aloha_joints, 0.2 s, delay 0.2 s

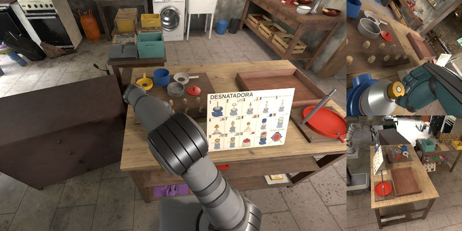R joints -57 33 -32 90 -23 64 101, 493 151 197, -1 -1 -100, 48 -88 0, 15, tips 9 26 103, 16 56 105, 4 51 103. Torso joints 571. Base. Head -6 49. Camera 15 151 741, 66 -7 -75, -10 -99 0
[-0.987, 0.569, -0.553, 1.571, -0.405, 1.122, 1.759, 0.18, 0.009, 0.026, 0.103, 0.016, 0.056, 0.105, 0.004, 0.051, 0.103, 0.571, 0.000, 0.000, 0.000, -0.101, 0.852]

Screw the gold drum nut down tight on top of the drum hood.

[-0.981, 0.577, -0.550, 1.555, -0.399, 1.123, 1.755, 0.23, 0.009, 0.025, 0.103, 0.016, 0.059, 0.105, 0.004, 0.052, 0.103, 0.571, 0.000, 0.000, 0.000, -0.101, 0.851]
